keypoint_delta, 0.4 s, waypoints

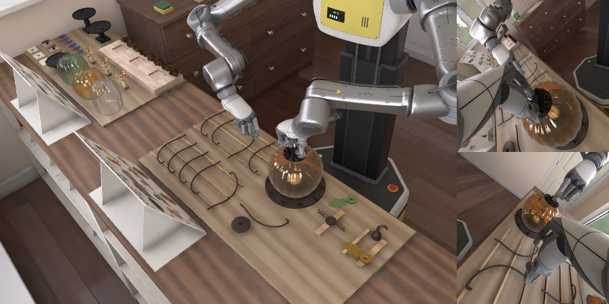R -38 1014 1152, 2 100 -1, 62 -2 -79, 28, tips 15 20 122, 17 81 123, 7 47 80, -11 44 71. L 102 952 986, 2 100 -1, 53 -2 -85, 9, tips 17 -33 122, 19 -67 124, 7 -48 68, -11 -46 60. Base. Camera 1903, -7 69 72, 99 10 0

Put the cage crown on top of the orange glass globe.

R497488442526500491490501515t503515500i501489500m500500500r500500499 L500501500503499496498500503t500501500i500498500m500500501r500501501 B500500500
